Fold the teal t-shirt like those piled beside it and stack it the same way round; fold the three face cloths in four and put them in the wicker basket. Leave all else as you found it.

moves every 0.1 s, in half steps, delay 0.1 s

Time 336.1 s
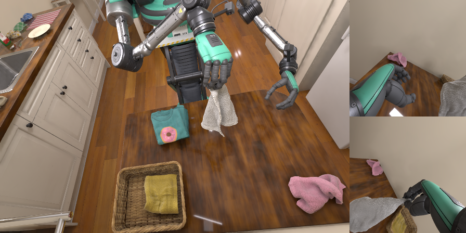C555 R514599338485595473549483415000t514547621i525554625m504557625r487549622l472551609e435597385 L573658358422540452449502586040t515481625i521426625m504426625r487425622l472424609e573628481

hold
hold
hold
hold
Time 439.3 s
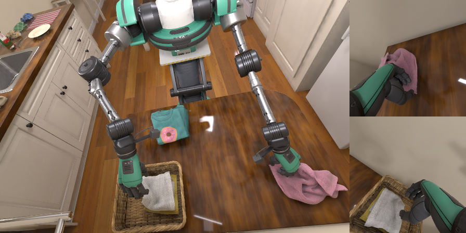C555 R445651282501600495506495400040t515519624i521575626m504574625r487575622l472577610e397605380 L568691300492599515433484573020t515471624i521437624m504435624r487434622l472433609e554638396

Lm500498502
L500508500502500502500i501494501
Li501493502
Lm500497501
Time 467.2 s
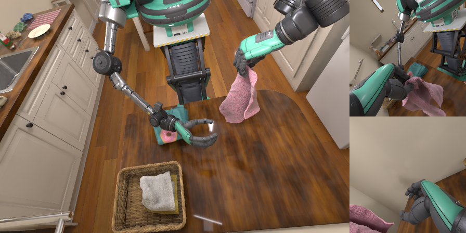C555 R507641324599500512512500401044t515517624i521576626m504577625r487577622l472579610e404610397 L538602352490599503596510472000t521456622i522441627m504448625r487452622l473450609e588590412

hold
hold
hold
hold
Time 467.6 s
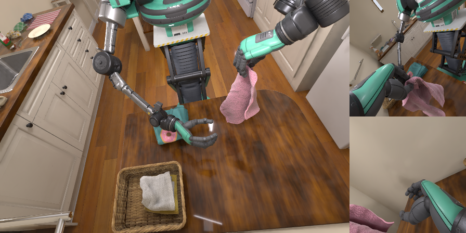C555 R507641324599500512512500401044t515517624i521576626m504577625r487577622l472579610e404610397 L538602352490599503596510472000t521456622i522441627m504448625r487452622l473450609e588590412

hold
hold
hold
hold
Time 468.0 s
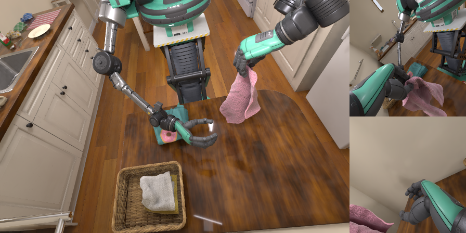C555 R507641324599500512512500401044t515517624i521576626m504577625r487577622l472579610e404610397 L538602352490599503596510472000t521456622i522441627m504448625r487452622l473450609e588590412

hold
hold
hold
hold
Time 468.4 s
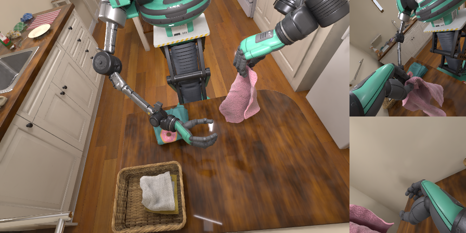C555 R507641324599500512512500401044t515517624i521576626m504577625r487577622l472579610e404610397 L538602352490599503596510472000t521456622i522441627m504448625r487452622l473450609e588590412

hold
hold
hold
hold
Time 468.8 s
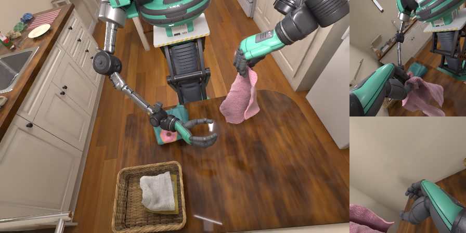C555 R507641324599500512512500401044t515517624i521576626m504577625r487577622l472579610e404610397 L538602352490599503596510472000t521456622i522441627m504448625r487452622l473450609e588590412

hold
hold
hold
hold
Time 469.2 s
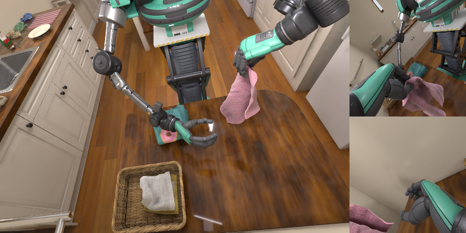C555 R507641324599500512512500401044t515517624i521576626m504577625r487577622l472579610e404610397 L538602352490599503596510472000t521456622i522441627m504448625r487452622l473450609e588590412

hold
hold
hold
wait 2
R504500501500498500500m500499500r500499500
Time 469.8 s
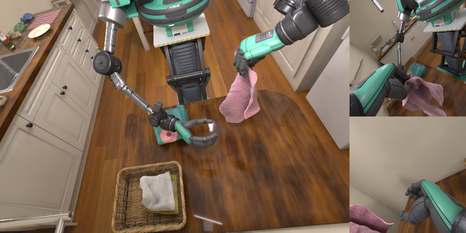C555 R507641324599500512512500401044t515517624i521576626m504577625r487577622l472579610e404610397 L538602352490599503596510472000t521456622i522441627m504448625r487452622l473450609e588590412

R509502502500496500500t500501500i500499500
R513502504500494500500
R513502504500494502500r500499500l500499500
R515502505500494500500
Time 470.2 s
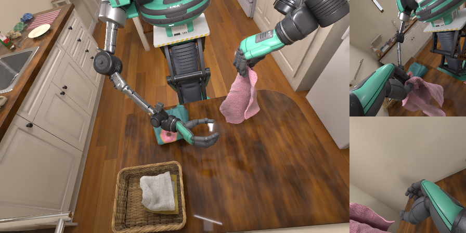C555 R509641324599500515515500401043t515518624i521576626m504576625r487577622l472579610e405609396 L538602352490599503596510472000t521456622i522441627m504448625r487452622l473450609e588590412

R516504507500494500500r500499500
R518502507500492500500t500501500i500499500m500499500r500499500
R522502506500490500500t499500500r500499500l501499500
R522504506500490500500t500505500i500497500m500498500r500499500
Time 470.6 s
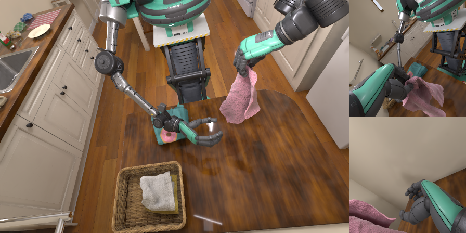C555 R512642326598500520520500402042t515518624i521575626m504576625r487576622l472578610e408608394 L538602352490599503596510472000t521456622i522441627m504448625r487452622l473450609e588590412

R522504506500492502500t500502500i500499500r500499500
R522504506500492502500t500504500i500497500l500499500
R520506508500492500500t500501500i500499500r500499500
R520504506500490500500t500499500l500499500
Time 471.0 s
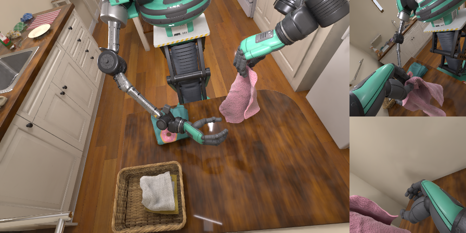C555 R517643327596500526526500404037t515521624i521573625m504574625r487575622l473577610e413607392 L538602352490599503596510472000t521456622i522441627m504448625r487452622l473450609e588590412

R520504506500490500500t500499500m500499500r500499500l500499500
R519502504500492500500r500499500
R520504506500494500500r500499500l500499500
R517502505500494500500
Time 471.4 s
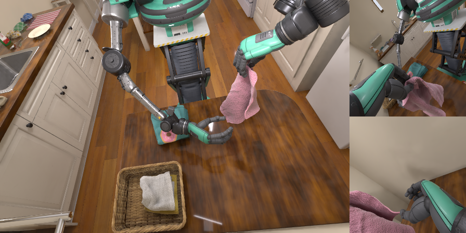C555 R521644329594500533533500406037t515521624i521572625m504573625r487574622l473576610e419606391 L538602352490599503596510472000t521456622i522441627m504448625r487452622l473450609e588590412

R515502505500494500500
R511502504500494500500
R509502502
hold
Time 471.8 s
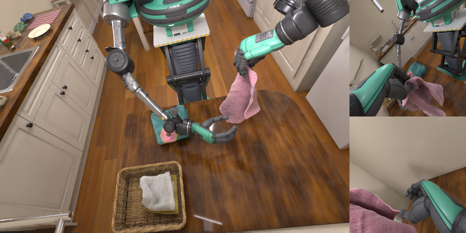C555 R524645330593500537537500407037t515521624i521572625m504573625r487573622l473575610e423606390 L538602352490599503596510472000t521456622i522441627m504448625r487452622l473450609e588590412

R502500502
hold
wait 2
R503498504500498500500t500501500i500499500l500499500
R503498506m500499500
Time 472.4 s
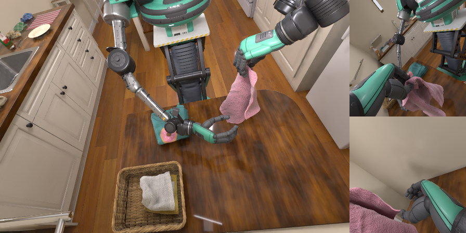C555 R525645330593500537537500407037t515521624i521572625m504573625r487573622l473575610e424606390 L538602352490599503596510472000t521456622i522441627m504448625r487452622l473450609e588590412

R505498507
R506500509t500501500r500499500
R506498511
R506498511
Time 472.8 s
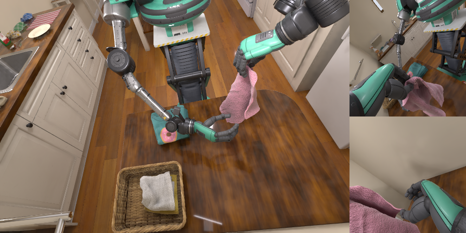C555 R526645332592500538538500408035t515522624i521571625m504572625r487573622l472574610e424606390 L538602352490599503596511472000t521456622i522441627m504448625r487452622l473450609e588590412

R509496513498498500500
R509498513
R509498513
R508498511
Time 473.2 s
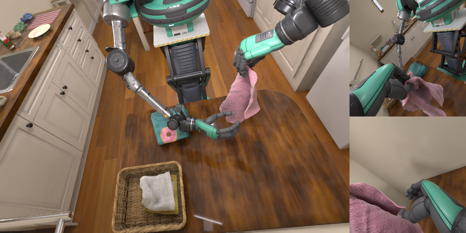C555 R528645334592500539539499408034t515522624i521571625m504572625r487572622l472574610e423606390 L538602352490599503596511472000t521456622i522441627m504448625r487452622l473450609e588590412

R508496511
R506498511500498500500m500499500r500499500l500499500
R503500507
R505498505
